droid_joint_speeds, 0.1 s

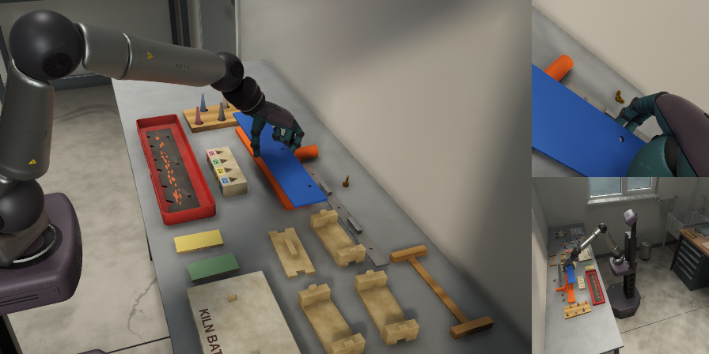R joints 32 27 51 96 -46 36 39, 605 68 983, 0 0 -100, 100 2 0, 66, tips 15 6 124, 24 87 126, 6 87 126, -10 43 56, -22 42 51. Torso joints 591. Base. Camera 263 -864 1578, 27 78 -56, 95 -32 1

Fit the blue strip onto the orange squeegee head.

[0.00, 0.00, 0.00, 0.00, 0.00, 0.00, 0.00, 0.47, 0.000, 0.000, 0.000, 0.000, 0.000, 0.000, 0.000, 0.000, 0.000, 0.000, 0.000, 0.000, 0.000, 0.000, 0.000, 0.000, 0.028, 0.263, 0.00]
